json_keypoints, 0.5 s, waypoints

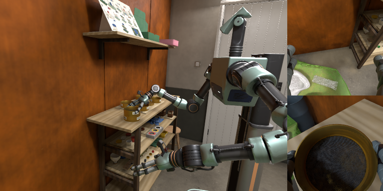R 660 -126 75, 64 50 -59, 59 -80 -4, 122, tips 0 -72 146, 12 67 148, -12 67 147. L 480 377 -2, 73 -43 -53, -52 -85 -3, 126, tips 0 75 145, 12 -74 147, -12 -74 147. Base. Camera 412 1005 449, 14 -96 -22, -99 -15 4
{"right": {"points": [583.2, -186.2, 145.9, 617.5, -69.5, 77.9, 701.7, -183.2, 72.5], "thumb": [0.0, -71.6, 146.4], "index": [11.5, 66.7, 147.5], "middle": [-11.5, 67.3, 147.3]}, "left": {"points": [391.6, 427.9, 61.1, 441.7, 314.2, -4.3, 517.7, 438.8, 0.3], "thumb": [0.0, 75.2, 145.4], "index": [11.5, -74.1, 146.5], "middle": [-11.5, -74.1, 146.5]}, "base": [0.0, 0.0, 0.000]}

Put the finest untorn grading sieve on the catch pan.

{"right": {"points": [582.9, -194.0, 142.9, 621.4, -79.0, 81.8, 696.9, -180.5, 70.4], "thumb": [0.0, -61.0, 149.8], "index": [11.5, 55.9, 150.1], "middle": [-11.5, 54.0, 150.2]}, "left": {"points": [391.1, 427.8, 61.2, 441.3, 314.1, -4.3, 517.4, 438.7, 0.7]}}
